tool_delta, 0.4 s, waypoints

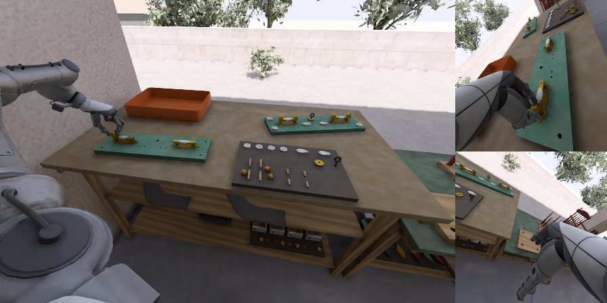R 614 227 83, 0 100 0, 49 0 87, 104, tips 9 -10 133, 25 112 135, 7 113 135, -11 113 131. L -484 415 647, 0 100 0, -89 0 -45, 14, tips 16 -33 133, 26 -65 135, 6 -63 134, -11 -46 60. Base. Head 29 39. Camera 482, 0 63 78, 100 0 0

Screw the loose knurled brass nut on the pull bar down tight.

R500500500500500500500 L500502501500500424506t500502501i500497500m500497500r500501500 B500500500 E499500
